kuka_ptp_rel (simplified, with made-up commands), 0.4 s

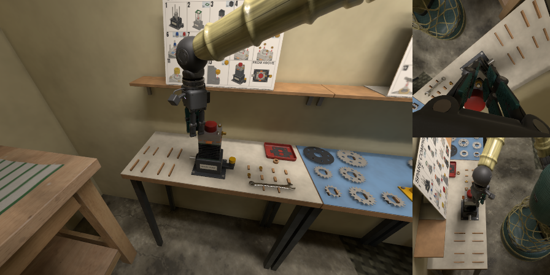R joints 149 15 50 107 -36 -66 123, 605 50 221, 1 1 -100, 89 45 1, 19. Torso joints 443. Camera 138 2 509, 82 2 -57, 2 -100 0

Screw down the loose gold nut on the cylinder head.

PTP_REL {A1 -6.47, A2 6.29, A3 8.72, A4 1.97, A5 -8.41, A6 -5.79, A7 -36.18}
